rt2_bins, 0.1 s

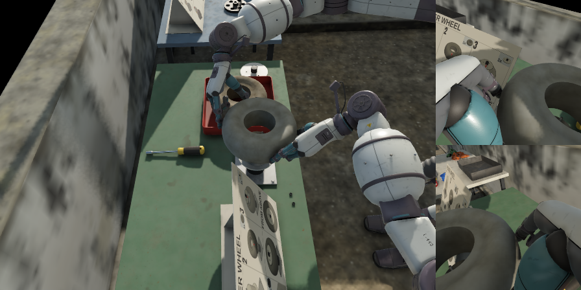R 843 -61 233, -46 42 -79, 67 74 0, 85, tips 17 -14 150, 20 128 153, 8 55 93. L 684 78 230, 49 -38 -78, -61 -79 0, 85, tips 16 16 150, 21 -125 154, 9 -54 93. Base. Camera 836 691 1043, 6 -60 -80, -100 -3 -4

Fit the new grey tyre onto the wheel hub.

0 128 128 128 128 128 128 104 128 128 128 128 128 128 128 128 128 128 128 128 128 128 128 106 128 128 128 128 128 128 128 128 128 128 128 128
